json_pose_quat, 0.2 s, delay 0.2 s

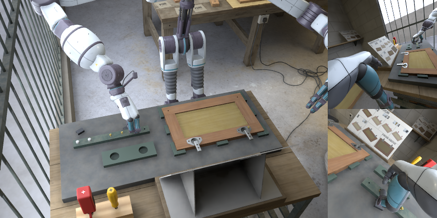R 553 -429 71, 9 2 -100, 98 18 10, 9, tips 24 38 133, 26 79 136, 9 54 93. L 712 318 191, -4 -42 -91, -55 76 -33, 119, tips 21 14 152, 30 -130 154, 6 -130 154. Base. Camera 1407 -521 1078, -67 18 -72, 26 96 0
{"right": {"position": [0.553, -0.429, 0.071], "rotation": [0.030, 0.641, 0.766, 0.038], "gripper": 0.009, "thumb": [0.024, 0.038, 0.133], "index": [0.026, 0.079, 0.136], "middle": [0.009, 0.054, 0.093]}, "left": {"position": [0.712, 0.318, 0.191], "rotation": [0.081, 0.278, -0.936, 0.201], "gripper": 0.119, "thumb": [0.021, 0.014, 0.152], "index": [0.030, -0.130, 0.154], "middle": [0.006, -0.130, 0.154]}, "base": [0.000, 0.000, 0.000]}

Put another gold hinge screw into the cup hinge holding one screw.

{"right": {"position": [0.554, -0.429, 0.054], "thumb": [0.025, 0.038, 0.133], "index": [0.026, 0.078, 0.135]}, "left": {"thumb": [0.021, 0.013, 0.152]}}
